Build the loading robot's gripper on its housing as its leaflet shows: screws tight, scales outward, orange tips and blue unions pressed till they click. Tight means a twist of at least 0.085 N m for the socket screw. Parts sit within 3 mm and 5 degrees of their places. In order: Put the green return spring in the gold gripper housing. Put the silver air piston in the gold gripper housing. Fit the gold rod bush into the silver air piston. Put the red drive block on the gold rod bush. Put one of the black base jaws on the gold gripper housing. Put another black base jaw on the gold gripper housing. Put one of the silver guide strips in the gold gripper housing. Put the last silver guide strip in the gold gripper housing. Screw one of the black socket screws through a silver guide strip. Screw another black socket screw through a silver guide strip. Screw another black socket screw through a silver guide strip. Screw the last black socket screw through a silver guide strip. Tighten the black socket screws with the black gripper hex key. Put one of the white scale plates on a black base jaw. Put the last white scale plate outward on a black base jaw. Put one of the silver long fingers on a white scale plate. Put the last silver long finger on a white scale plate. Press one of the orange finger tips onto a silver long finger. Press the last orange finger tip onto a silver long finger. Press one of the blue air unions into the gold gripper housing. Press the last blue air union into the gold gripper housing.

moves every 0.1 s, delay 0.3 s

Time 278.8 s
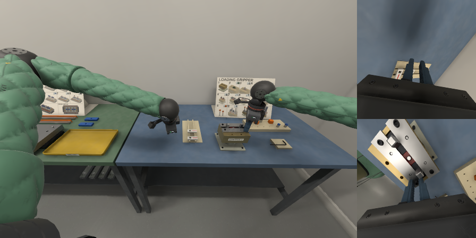C535 R591604372500600501545500589013e679551281 L491607379500587550481451585016e371521356

R500497500499450500500
R499497499500448500500
R499498499500449500500e499502503
R500498499500448500500
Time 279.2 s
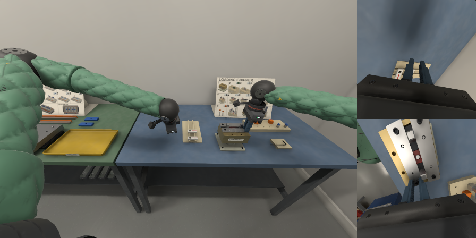C535 R591604372500600500503500600013e679551282 L491607379500587550481451585016e371521356

R500498499500449500500
R499499499500448500500e498502504
R499499499500448500500
R499498499500447500500
